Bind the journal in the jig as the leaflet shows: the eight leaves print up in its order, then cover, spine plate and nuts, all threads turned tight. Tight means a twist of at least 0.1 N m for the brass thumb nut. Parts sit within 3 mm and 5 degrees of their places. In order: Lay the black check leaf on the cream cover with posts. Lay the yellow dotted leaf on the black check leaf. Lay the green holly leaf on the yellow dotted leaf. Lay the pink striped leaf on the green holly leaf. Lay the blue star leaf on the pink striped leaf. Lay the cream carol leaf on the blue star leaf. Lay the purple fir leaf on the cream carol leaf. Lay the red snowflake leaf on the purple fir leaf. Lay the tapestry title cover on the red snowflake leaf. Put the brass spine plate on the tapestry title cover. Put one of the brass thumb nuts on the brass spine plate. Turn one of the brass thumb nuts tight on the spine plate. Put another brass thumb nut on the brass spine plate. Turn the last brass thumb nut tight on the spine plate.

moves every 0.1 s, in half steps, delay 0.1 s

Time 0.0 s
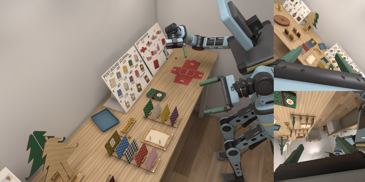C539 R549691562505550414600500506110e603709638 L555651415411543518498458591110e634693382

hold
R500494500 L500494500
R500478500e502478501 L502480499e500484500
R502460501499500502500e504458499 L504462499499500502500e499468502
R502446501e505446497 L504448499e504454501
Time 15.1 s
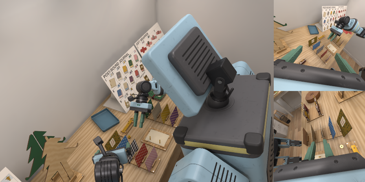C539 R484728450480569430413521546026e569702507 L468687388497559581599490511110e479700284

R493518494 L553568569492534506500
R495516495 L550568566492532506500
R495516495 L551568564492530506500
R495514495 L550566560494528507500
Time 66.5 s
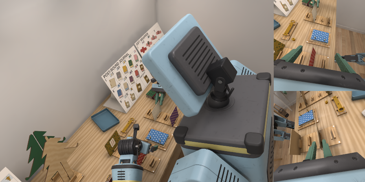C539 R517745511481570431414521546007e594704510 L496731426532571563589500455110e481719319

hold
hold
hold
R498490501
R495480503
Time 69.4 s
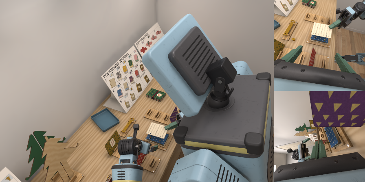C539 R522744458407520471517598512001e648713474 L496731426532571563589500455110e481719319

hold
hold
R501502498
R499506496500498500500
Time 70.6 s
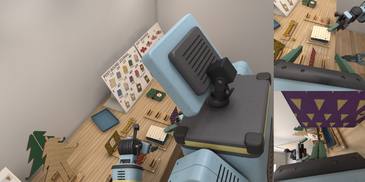C539 R521748457407519469516598512001e647717469 L496731426532571563589500455110e481719319

R502510501
R502510501
hold
R499504502
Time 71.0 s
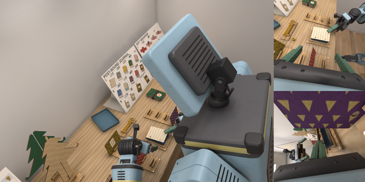C539 R522750457407519469516598513001e647718467 L496731426532571563589500455110e481719319

hold
hold
R499500502501500498523
hold
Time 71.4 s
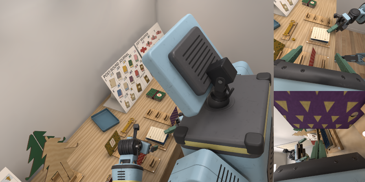C539 R521750457407520469516598513011e647718468 L496731426532571563589500455110e481719319

hold
hold
hold
hold
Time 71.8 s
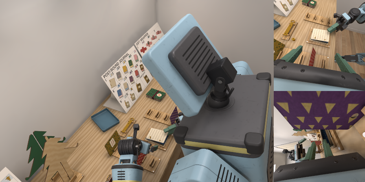C539 R521750457407520469517598513024e647718468 L496731426532571563589500455110e481719319

hold
R507500512
R514500525
R522496533e516488496
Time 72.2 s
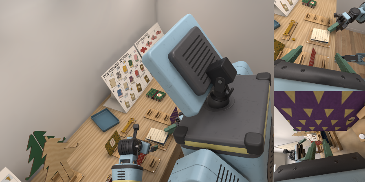C539 R523750460407520469517598513024e648717468 L496731426532571563589500455110e481719319

R529492537502498501503e519484497
R538482534511486505500e520480503
R544472527522474510500e517474513
R545466525530464512500e511472528
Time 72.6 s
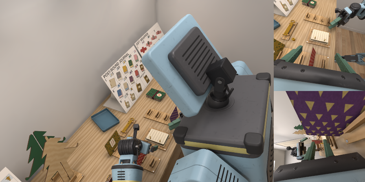C539 R531746467410520461512597523027e652712469 L496730426532571563589500455110e481720319

R541464524534458514500
R536466529536456514500
R530466535537454515500
R522468541537454515500
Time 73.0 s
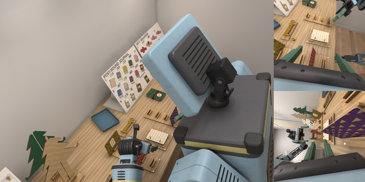C539 R539738474424525440490587548027e651707479 L496731426532571563589500455110e481720319

R516470546537454517500
R511472549537456517500
R508476552537456515500e458468569
R504480553537456515500e453462570
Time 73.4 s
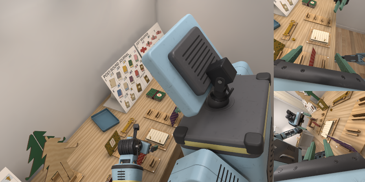C539 R542732484444536426461568562027e643701493 L496730426532571563589500455110e481719319

R502482552537456515500
R500486552537456515500
R499490549539456515500
R498496545539458515500
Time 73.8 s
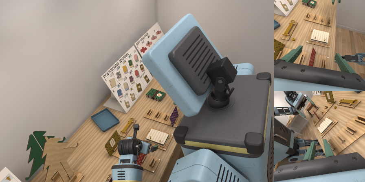C539 R542729496464553423433543561027e632694506 L496731426532571563589500455110e481719319

R499502541536458514500
R499510533532462513500
R498516522528468510500
R501526504517482505500
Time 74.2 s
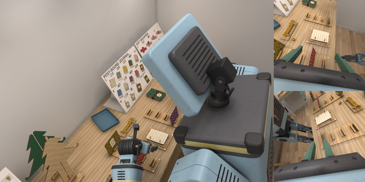C539 R542731503480569430414522547027e624691511 L496731426532571563589500455110e481719319

R500530492
R501522490
hold
hold
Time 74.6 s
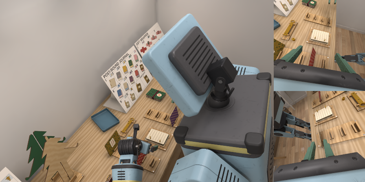C539 R542735502481570432413521545027e624693510 L496731426532571563589500455110e481719319

hold
R500520494
R502538486
R502542484
R500536485501500502500
